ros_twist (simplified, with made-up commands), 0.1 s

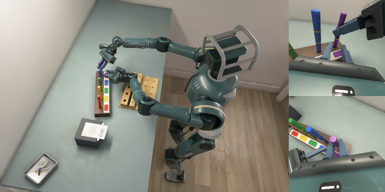R 730 -96 119, 42 57 -70, 81 -59 0, 15. L 683 -86 90, 92 -26 -29, -27 -96 0, 30. Base. Camera 296 888 1219, 7 -60 -80, -98 -21 7

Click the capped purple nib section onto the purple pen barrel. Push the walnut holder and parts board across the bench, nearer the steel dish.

right_twist: {linear: {x: 0.002, y: -0.001, z: -0.030}, angular: {x: 0.00, y: 0.00, z: 0.00}}
right_gripper: {position: 0.000}
left_twist: {linear: {x: 0.000, y: 0.000, z: 0.000}, angular: {x: 0.00, y: 0.00, z: 0.00}}
left_gripper: {position: 0.030}
cmd_vel: {linear: {x: 0.000, y: 0.000}, angular: {z: 0.00}}
